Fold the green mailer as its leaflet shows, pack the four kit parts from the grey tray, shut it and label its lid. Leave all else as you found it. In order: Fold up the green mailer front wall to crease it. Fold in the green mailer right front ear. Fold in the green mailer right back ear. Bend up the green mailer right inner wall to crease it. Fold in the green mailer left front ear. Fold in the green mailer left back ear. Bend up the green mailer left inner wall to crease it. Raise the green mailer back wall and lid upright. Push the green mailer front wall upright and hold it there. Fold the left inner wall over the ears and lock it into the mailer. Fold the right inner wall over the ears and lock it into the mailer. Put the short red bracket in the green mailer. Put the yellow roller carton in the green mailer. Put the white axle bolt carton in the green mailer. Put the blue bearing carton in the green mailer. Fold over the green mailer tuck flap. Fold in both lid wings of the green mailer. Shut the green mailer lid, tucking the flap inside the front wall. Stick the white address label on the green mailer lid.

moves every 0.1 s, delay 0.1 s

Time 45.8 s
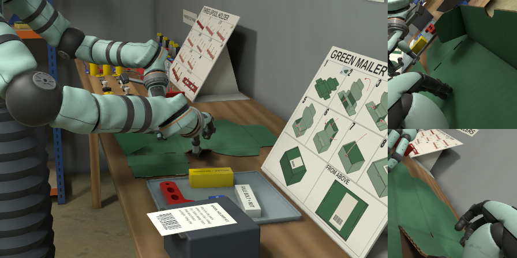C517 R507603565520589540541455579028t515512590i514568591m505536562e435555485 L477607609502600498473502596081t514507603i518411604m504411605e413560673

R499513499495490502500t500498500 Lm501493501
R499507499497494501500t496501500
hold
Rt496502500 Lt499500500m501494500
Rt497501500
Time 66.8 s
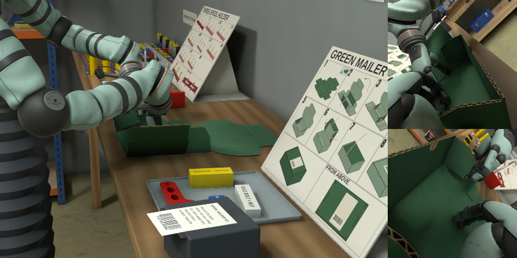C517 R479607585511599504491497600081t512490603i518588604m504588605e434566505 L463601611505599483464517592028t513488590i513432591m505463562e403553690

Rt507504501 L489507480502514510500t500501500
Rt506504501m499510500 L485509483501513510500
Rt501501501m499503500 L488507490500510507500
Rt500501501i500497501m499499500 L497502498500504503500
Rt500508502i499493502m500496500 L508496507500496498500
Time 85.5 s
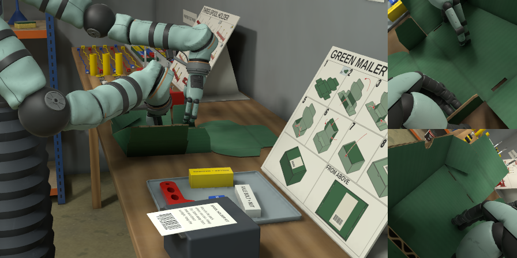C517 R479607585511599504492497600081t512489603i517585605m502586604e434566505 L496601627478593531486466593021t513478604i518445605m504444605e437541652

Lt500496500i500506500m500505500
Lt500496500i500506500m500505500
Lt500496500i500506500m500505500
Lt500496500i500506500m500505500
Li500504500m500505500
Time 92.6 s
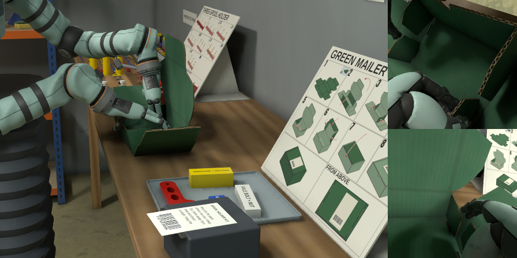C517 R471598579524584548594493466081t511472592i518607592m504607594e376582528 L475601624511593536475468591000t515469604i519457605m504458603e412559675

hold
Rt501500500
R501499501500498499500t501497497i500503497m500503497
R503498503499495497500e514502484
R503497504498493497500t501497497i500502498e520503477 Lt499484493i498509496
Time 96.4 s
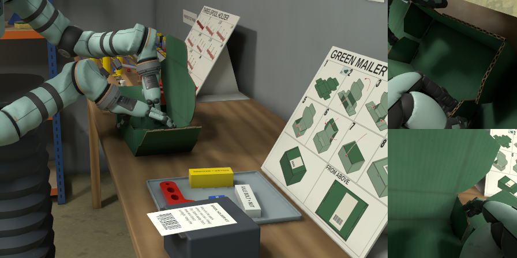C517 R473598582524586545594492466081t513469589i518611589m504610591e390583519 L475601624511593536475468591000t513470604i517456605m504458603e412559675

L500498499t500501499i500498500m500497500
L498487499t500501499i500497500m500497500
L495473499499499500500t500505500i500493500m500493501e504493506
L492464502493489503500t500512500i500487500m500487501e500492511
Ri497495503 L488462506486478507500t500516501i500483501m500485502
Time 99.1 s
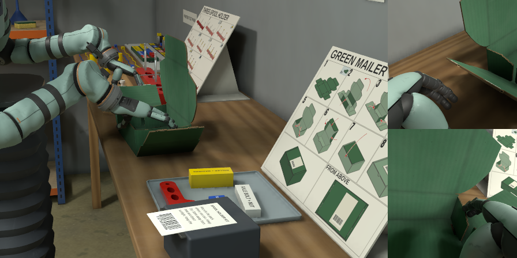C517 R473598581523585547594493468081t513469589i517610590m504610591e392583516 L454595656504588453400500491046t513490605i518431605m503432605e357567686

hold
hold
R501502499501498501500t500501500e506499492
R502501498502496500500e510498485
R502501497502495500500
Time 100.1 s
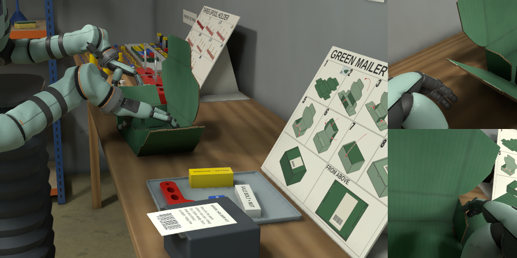C517 R474598581522584550596491474081t513469588i518609590m504610591e395582510 L454595656504588453400500491046t513490605i518431605m503432605e357567685

Rt501500501
Ri498497502 L501499495500500499500
R501501499501498500500t500500501i498498502 L504501485500501498500e503508489
Rt499500500 L506498478502505496500e506509489
L506486481504513491500e507500501
Rt499500500i497497502 L506478486505520486500e507494510
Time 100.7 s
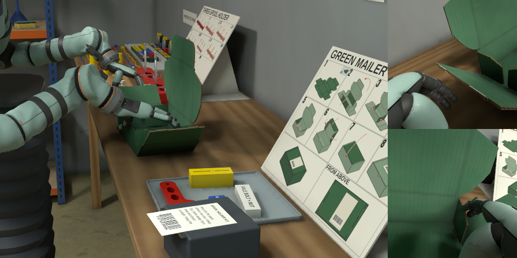C517 R474598581522583551596490476081t514469589i518610590m504610591e395582508 L455595650505589454400503495046t513490605i518431605m503432605e358570682

Rt499500500 L507478486507525482500e510493511
L509482484509527480500
Rt499500500 L511485483509527479500
Ri498496502 L511488482509527479500
L512491481509527479500e520501499
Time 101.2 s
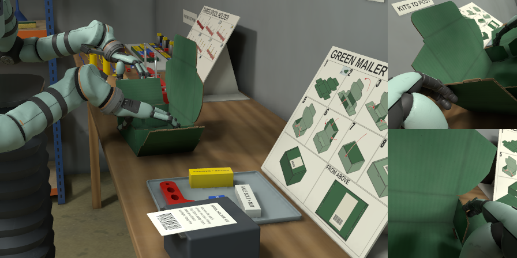C517 R474598581522583551596490476081t513469589i518611589m504610591e395582508 L460585642517591462415533542046t513490605i517431605m503432605e365566687

L513494480509527479500
L514496479509527479500
Ri498496503 L514498480509524480500
R500501499 L512500482507519484500
L509503484505513490500
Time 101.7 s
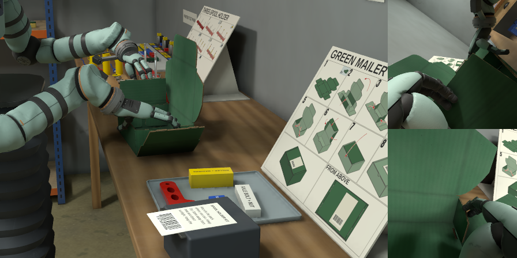C517 R475598581522583551596490476081t512469589i518610589m504610591e395582508 L468583631534587464464547580046t513490605i517432605m503432605e378567685

L507507485504508494500
Rt501500499 L505510487504504497500
L503513489504501500500i501498500
Ri498496503 L503514491505499501500
L503513492505498502500
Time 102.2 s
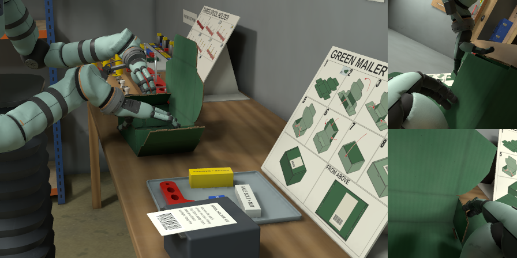C517 R475598581522583551596490476081t513469588i518610589m504610591e395582508 L471588624539586465481544588046t513490605i517431605m503432605e384569681

L503512492507498503500
L503511493510497504500e508501494
L503510493512496504500i500500501
Rt500500501 L503510494515495505500
L502509497514495505500
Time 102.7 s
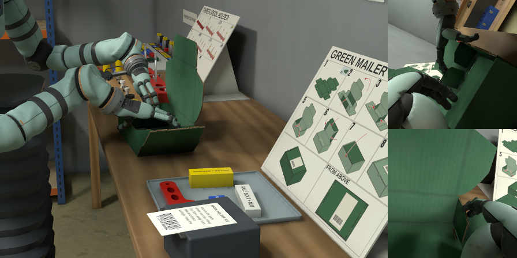C517 R475598580522583551596490476081t513469588i518610590m504610591e395581508 L473595621535592481475528593046t513490605i518430605m503432605e388570678

L501504499508498503500i500501500
hold
Rt499500500 Li500501500
hold
R499501501500501502500 L501502500502499501500t500496500i500499500m501505500
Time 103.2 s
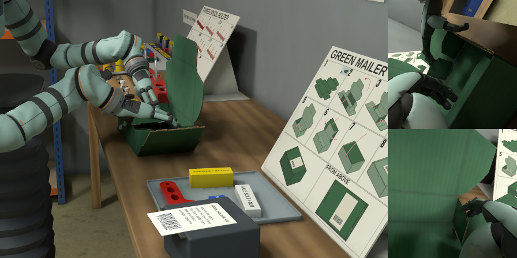C517 R475598580522583551596490476081t513469589i518610590m504610591e395581508 L473598620531595495470515594047t513490605i518431606m503432605e391569677

R499502502499503503500e502501505 L502508501508498503500t500495500
R498502502498504504500e504501507 L502513502513497504500m500505500
R498502502498505504500e503501508 L501513502514496504500t500494499i500505499m500501499
R498502503498505503500i496495504 L500510501512496503500
R498502503498505503500i496494504e502501509 L499506501509497502500
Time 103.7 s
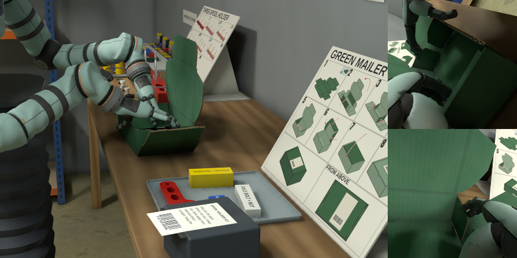C517 R474598581522585548595492470081t512469589i519611589m504610591e396582511 L474603622526596512465498594039t513485604i518431605m503435605e395569676

R498502503499505503500 L499503502506498502500t500495500i500504500m500504500
Rt501500500i495492505 L499501502
R499502501 L499500503i500504500
Rt502500500 L499500503499501500500t500496499i500504500m500504500
Rt502500499i496492505 L499499502i500504500
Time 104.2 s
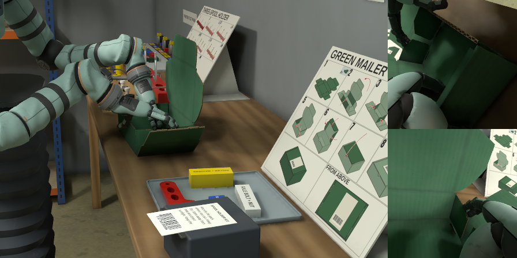C517 R474598582524586545593493465081t512469589i518611589m504610591e396582514 L473605623523595522463488592030t513480604i518436605m503437605e397569674

Ri496492505 L499499501499500499500t500497500i500504500m500504500
L499499500t500497499i500505499m500505499
Ri496492505 Lt500495499i500506499
Rt502501500i496492505 Lt501494499i500506499m500505499
Lt501493499i500506499m500505499
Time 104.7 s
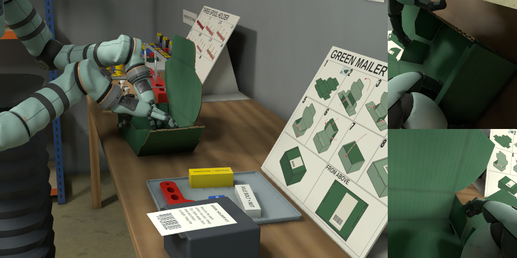C517 R474598582524586545593492464081t513469588i518610589m504610591e396582514 L473605623524595520463490592026t513478604i518438605m503439605e396569675

Ri497492504 L499498501498501500500t501491498i500507499m500506499
Rt502500500 L498498502492503498500t501490498i499508499
Rt502499500 L498498503488504495500t501489497i499509498m500507498
Ri497494504 L497498504486504494500t501488497i500510498m501508498
L497498505486505494500t501487497i500510498
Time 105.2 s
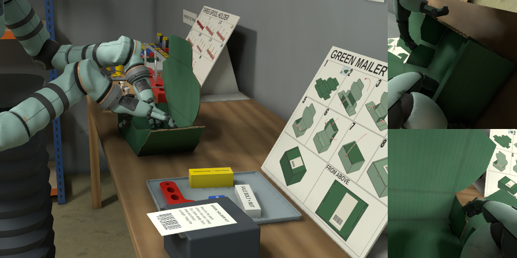C517 R474598582524586545593492464081t514469589i517609590m504610591e396582514 L473605624528596509466501594023t513476604i517440605m503441605e392569677

Rt500499500i498494504 L498499504487505493500t501487496i500511497m501508497
Rt499500500i498494504 L498499503490503493500t501486496i499512497m500509497
Rt499500500i498495504 Lt501485495i499513496
Rt499500500 Lt501485495i500514496m500510496
Ri498495503 L500499500499500499500t501484494m500510496
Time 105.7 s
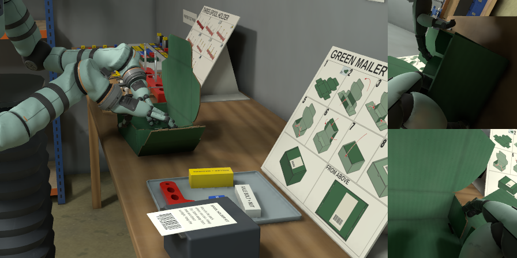C517 R474598582524586545593493464081t514468589i517609590m504610591e396582514 L472605625537592489474522594018t513473603i517442605m504442605e385570679

Lt501483494i500513496m500509497
Lt501483494m500509497
Rt499500500 Lt502482493i499512496
Lt502481492i499512496m501508497
Rt499501500i498496503 Lt502480492i499512496m501508497
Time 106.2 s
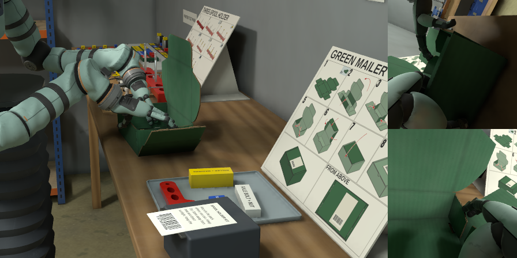C517 R474598582524586545593493464081t513468589i517609590m504610591e396582514 L472605625538592488474523594010t513470603i518447604m503447604e385570679

Lt502480492i500512496m500509497
Rt501500500 Lt502480492i500512496m500509497
Lt502479490i500512495m500509496
Ri498496502 Lt502481492i499511496m500508497
Ri499496502 Lt501483493i499509496m500507497
L500497498500500502500t500493498i500504499m500503499
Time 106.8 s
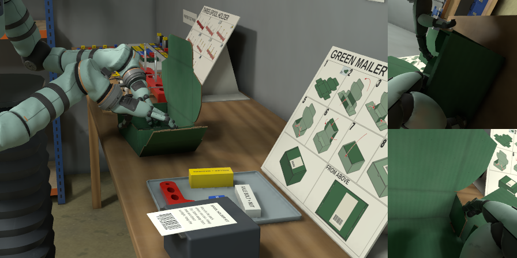C517 R474598582524586545593493464081t513469589i517610590m504610591e396582514 L472605625538592488474523594004t513467602i518451604m503450604e385570679

L500497497501499504500t500501500i501500500m501500500
L501498496506497505500i500499500m500499500e508500497
L501499496511496505500t500501500i500498500m500498500
L501499497513496505500t500501500i500497500m500497500
L501499497514495506500t500501499m500497500
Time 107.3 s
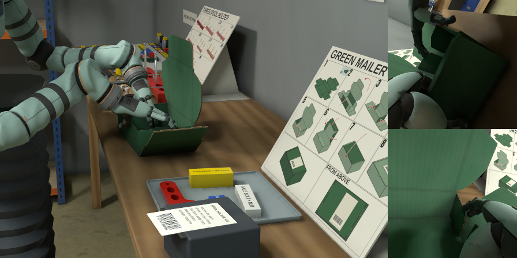C517 R474598582524586545593493464081t513469589i518610590m504610591e396582514 L472605624532595498469512594009t513471603i518449604m503449605e389569678

L501500497514495505500i500499500
L501500498512496504500t501500499i500501500
Ri498497502 L501499499507498503500
L500499499
hold
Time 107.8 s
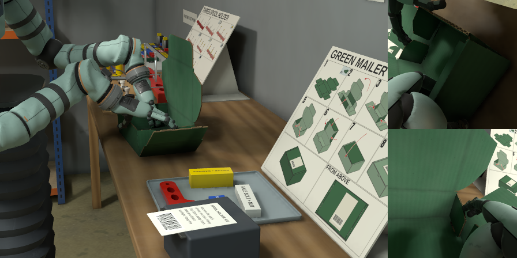C517 R474598582524586545593493464081t513469589i518610590m504610591e396582514 L473605624523595521462489592012t513472602i518448604m503446605e396568676

hold
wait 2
L499499500
L498498500t500499500
Ri497497502
hold
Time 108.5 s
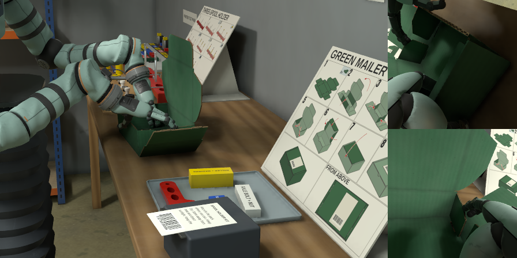C517 R474598582524586545593493464081t513469589i518610590m504610591e396582514 L473605624523595521462488592012t514472602i518448604m503446605e396568676

Rt501500499
hold
Ri498497503 Lt499504502i500498501m500500501
Lt499501502i500501501m500504500
Rt501500500 Lm500504500
Ri499496503 Lt500497500i499503500m500505500
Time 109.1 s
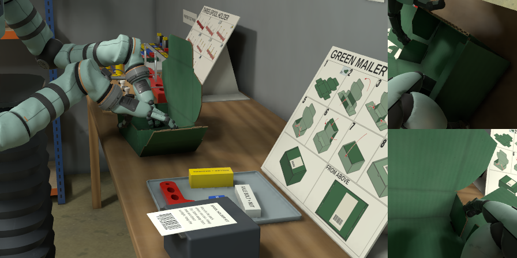C517 R474598582524586545593493464081t514469588i517611590m504610591e396582514 L473605624523595521462488592014t513474604i518447605m503447605e396568676

Rt501500501 Lt500496500i499504500m500502500
Ri499496502 Lt500496500i500504500m500499500
Ri499496502 Lt500500501
Rt499501500i499496502 Lt501491497i500506498m500505499
Lt503478490i499514494m501510497
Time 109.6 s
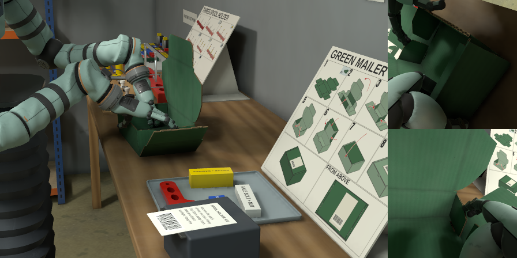C517 R474598582524586545593493464081t514469589i518610590m504610591e396582514 L473605624523595521462488592009t513471605i518451606m503449605e396568676

Rt499500500 Lt504468481i498521489m501513494
Lt504469482
L499498500495502498500t504469483i498521489m500512494
Ri499497502 L498497501488504495500
L497497502485504494500t504469482
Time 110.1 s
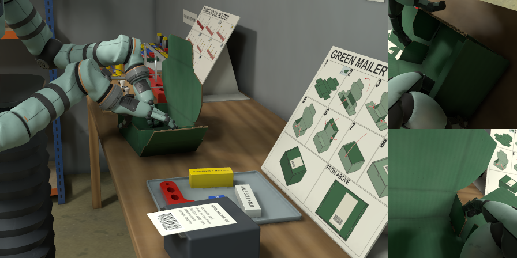C517 R474598582524586545593493464081t513469589i518610590m504610591e396582514 L473605624524595518463492593003t513468604i518453605m504452605e395568677

L497497503486504494500
L497498504487505494500
L497499503489504492500
L498499502493502494500t504472484i498523488m500514493
hold
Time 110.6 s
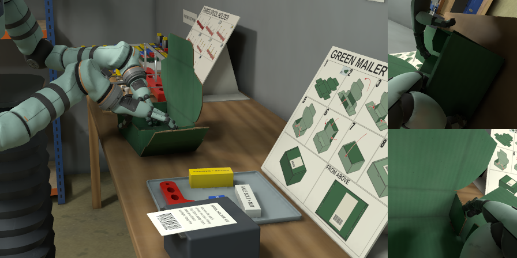C517 R474598582523586545593493464081t513469589i518610590m504610591e396582514 L472605625536593491472520594003t513467603i518451605m504451606e386569681

hold
R499501500500501502500e505499500 L498498498503500492500e488507493
R499501501500503502500e506499502 L496498498506498485500t504474487i498519490m504512493
R499501502500504502500e505500505 L496499497507498482500t503476489i498518492
R499501502500504502500 L496500497508499482500t503478490i498517492m503511494
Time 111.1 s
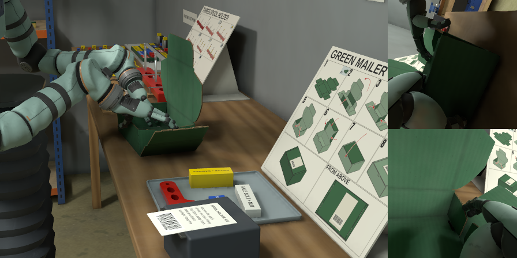C517 R474599582524586544592494461081t513469589i519610589m504610591e398582515 L472605626549587496473520594003t513467603i518452605m503451606e378573677

Re503500504 L497501497508498484500t502479491i499516492
L497504497509498485500t500479491i497515493m500509495
R500501500i497496503 L498506498508499486500t499478490i494512494m500508496
L498508498507499488500t499478490
L498509498506499490500t498479491
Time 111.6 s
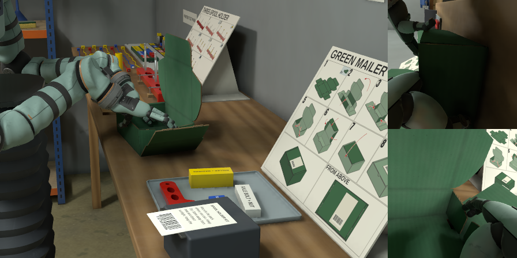C517 R474598583525587543591494459081t513469589i519610589m504610591e399582515 L471604625566575506474515595004t517470604i516453605m504453605e371576672

hold
hold
L498511499m500507496
Ri497495503 L498512499
hold
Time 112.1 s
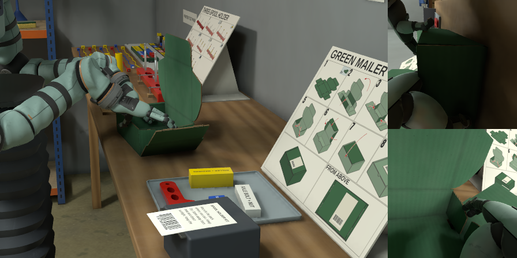C517 R474599583525587543591494459081t513469589i518610590m504610591e399582515 L471604625567574507473515595004t518470604i516453605m504452606e371576671

R500499499500500500500 L500499499500500500500
hold
hold
hold
Ri499498501
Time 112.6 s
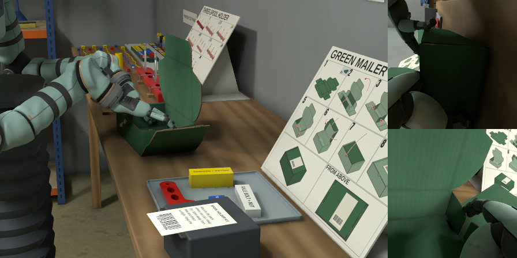C517 R474598583525587543591494459081t513469589i516608591m504610591e399582515 L471604625564577506472515595004t517470604i516453605m504452605e372576672

R498495499i500499501e503499499 L500500499
R495484498e509498495 L500503500
R493476494i501501500e512497491 L500504500
R493473488i501502499e506498491 L500504500
R494478487i501502498e499499495
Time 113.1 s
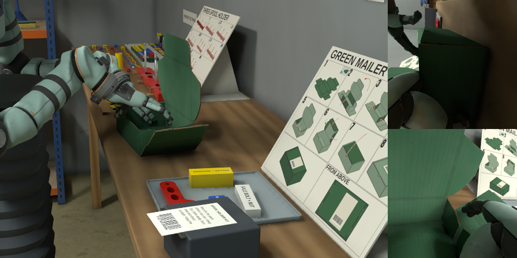C517 R471591581525587543591494459081t513469589i517608591m504610591e402581512 L471604625565576506472516595004t517470604i516453605m504452605e371576671

R497488493e498500498 L500503500
Ri501501499
R500499500
hold
R506497489500496500500t500505504i500495504m500495504
R518494467500488501500t500510508i500489508m500490508
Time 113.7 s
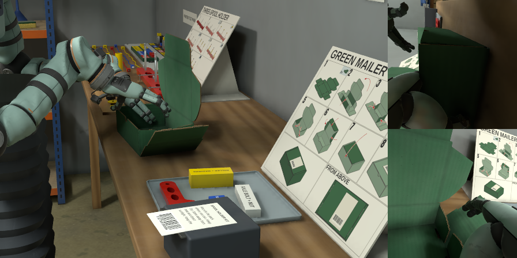C517 R470587578525587543591494459081t513469589i518610589m504610591e401581511 L471604625564576506472516595004t517470604i516453605m504452605e371576672

R528491451499481501500t500511509i500489509m500489509e526472431
R531490445499477501500t500508506i500489508m500488508
R531491446499473502500t500505503i500489507m500488507
R531492450499469503500t500504502i500487506m500488505
R529492457499467502500t500505503i500487504m500488503e524437454
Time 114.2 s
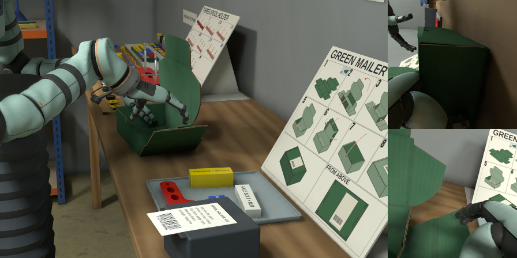C517 R483583554505588547600496496081t513481598i518595601m504595602e413563477 L471604625564576506472515595004t517470604i516453605m504452605e371576672

R525493466499467502500t500506503i500489502m500489501e524451476
R519500479500471502500t500507504i500492501m500488500 Lt500480491
R511511494500478501500t500507503i500490500m500488500
R503523506500486500500t500511502i500488500m500489500
R498532512t500510501i500495500m500495500
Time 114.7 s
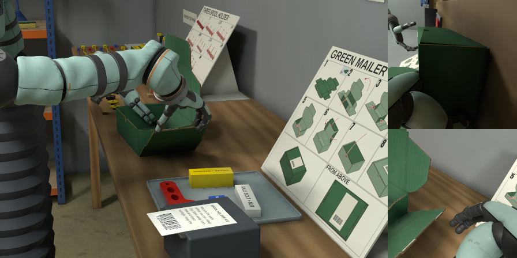C517 R494584538477588541587500549075t513489603i518578605m504576605e425543466 L471604625565576506473516595004t517470604i516453605m504452605e371576672

R496528511t500510500i500496500m500496500
R497514506t500511500
Rt500503500i500497500
Rt500509501i500493500m500496500
Rt500504500i500499500m499500500
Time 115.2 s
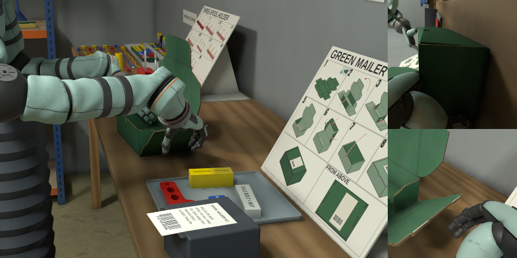C517 R494595542475588540584500554052t513505604i518569605m504569605e425549471 L471604625565576506473516595004t517470604i516453605m504452605e371576672

R497499505500498499500t500504500m500501500
R493500513501495497500i500503500
R492495518502491494500t500501500
R493484516503485490500
R495478515504479485500
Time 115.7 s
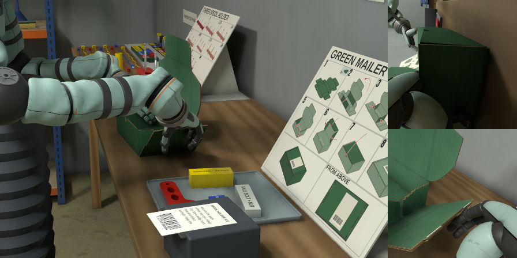C517 R491595546476589539580495560047t513509605i518568605m504569605e425551472 L471604625565576506473516595004t517470604i516453605m504452605e371576672

R497480516505475481500
R497483518506473479500
R497486520506473478500
R497489521506473478500
R497492522506473478500
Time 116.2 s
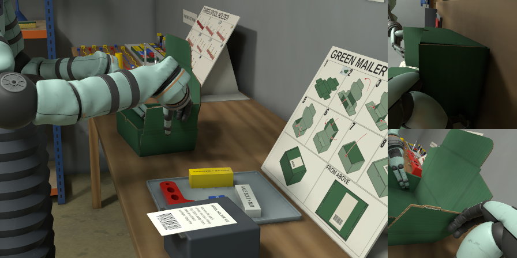C517 R490585556491591540537466586046t513510605i518568605m504569605e428554477 L471604625565576506473516595004t517470604i516453605m504452605e371576672

R497495524506474479500
R498497525506474479500
R498499524506477481500
R497501520504482485500
R497504516502488490500
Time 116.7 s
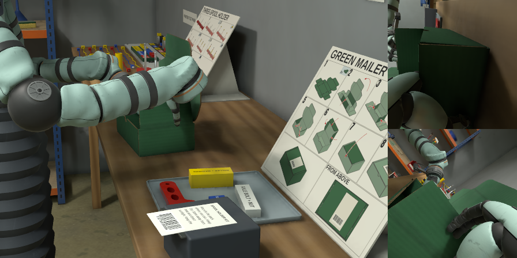C517 R490583569505587550476453585046t513510605i518567605m504569605e434559490 L471604625565576506473516595004t517470604i516453605m504452605e371576672

R496507514501493494500
R495511512499497496500i501504500
R495513510496500498500
R496514508495502499500i501504501
R497514507494502498500i501504501
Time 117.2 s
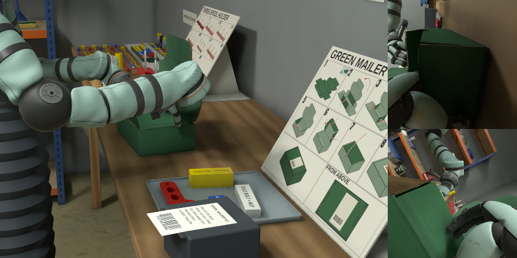C517 R488588577509586551460457581046t513510605i518567605m504569605e436561497 L471604625564576506472516595004t517470604i516453605m504452605e371576672

R497512508493502497500i500503500
R497511508490503497500
R498510506487504496500
R499511505484505494500i500499500
R500509504487504495500i500499500
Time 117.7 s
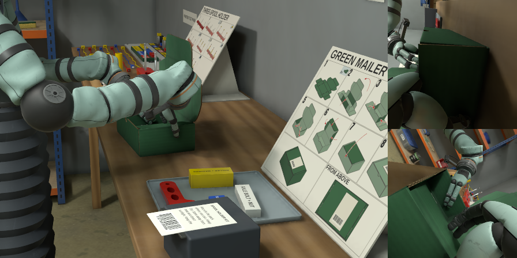C517 R487595580516592535463473589049t513509605i518571605m504569605e437561499 L471604625564576506472516595004t517470604i516453605m504452605e371576672

R500504502493502498500t500507499i500495500m500497499
R499501500498501499500t500508499
hold
Rt501507500
Rt501508500i500496500
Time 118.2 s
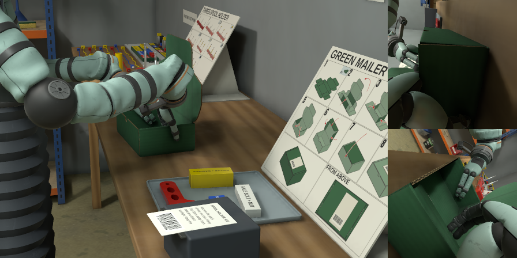C517 R488598580522595522465486593045t512510604i518569605m504567604e438560499 L471604625564576506472516595004t517470604i516453605m504452605e371576672

R500505500494501499500t502510499i500494499m500497500
R501511500488502496500t502511499i500494500
R501513500487503494500t502512499i500493500m500496500
R500512499489503494500t502513499i499493500m500496500
R500509499491503496500t502513498i499493499m500496500
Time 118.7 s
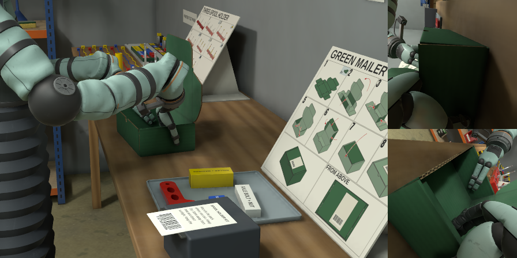C517 R488603579528596506468503595035t513516604i518563605m504563604e439559500 L471604625564576506472516595004t517470604i516453605m504452605e372576672

R500506499493503497500t502514497i500493499m500495500
R500503499496501498500t502515497i500493499m500495500
R500502499t502515497i500494499m500495499
R500501498t502516496i500493499m500495499
R500501498501500501500t502517495i500491498m500494498
